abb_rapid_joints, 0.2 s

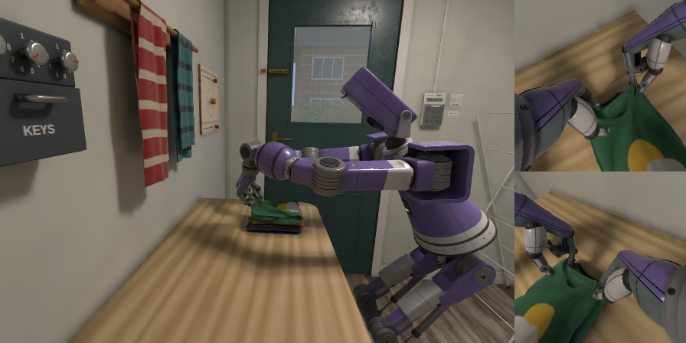R joints 110 20 -57 43 90 -88 12, 634 -95 91, -56 36 -74, 82 39 -42, 0, tips 15 37 125, 17 51 126, 6 45 63, -10 43 56. L joints 118 12 -73 53 83 -89 42, 615 7 102, -53 -19 -83, -85 10 52, 15, tips 15 -26 124, 15 -67 125, 7 -43 74, -10 -41 66. Torso joints 339. Base. Camera 555 1020 449, 6 -98 -21, -100 -6 2
T_ROB_R: MoveAbsJ [110.4,20.3,-56.8,43.3,90.3,-87.9,11.9], vmax, fine, tool0;
T_ROB_R: g_MoveTo 0.0;
T_ROB_R: Set_thumb [14.9,37.1,125.3];
T_ROB_R: Set_index [16.5,51.3,125.6];
T_ROB_R: Set_middle [6.1,44.7,62.7];
T_ROB_R: Set_ring [-10.0,42.7,55.7];
T_ROB_L: MoveAbsJ [118.4,11.9,-72.9,53.5,83.1,-88.7,41.7], vmax, fine, tool0;
T_ROB_L: g_MoveTo 14.5;
T_ROB_L: Set_thumb [15.1,-25.9,124.3];
T_ROB_L: Set_index [15.1,-67.5,125.0];
T_ROB_L: Set_middle [6.6,-43.4,74.1];
T_ROB_L: Set_ring [-10.2,-40.6,66.0];
Set_torso [338.7];
Set_base [0.0,0.0,0.0];

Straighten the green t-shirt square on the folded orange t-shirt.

T_ROB_R: MoveAbsJ [110.5,20.2,-56.8,43.0,90.3,-88.0,11.7], vmax, fine, tool0;
T_ROB_R: Set_thumb [15.9,52.6,120.3];
T_ROB_R: Set_index [18.4,38.7,120.9];
T_ROB_R: Set_middle [6.1,44.4,63.3];
T_ROB_R: Set_ring [-10.0,42.2,55.8];
T_ROB_L: MoveAbsJ [118.0,13.3,-72.4,54.8,83.5,-88.8,40.6], vmax, fine, tool0;
T_ROB_L: g_MoveTo 14.6;
T_ROB_L: Set_thumb [15.2,-26.0,124.3];
T_ROB_L: Set_index [15.6,-68.0,125.4];
T_ROB_L: Set_middle [6.6,-43.4,74.2];
T_ROB_L: Set_ring [-10.3,-41.0,65.8];
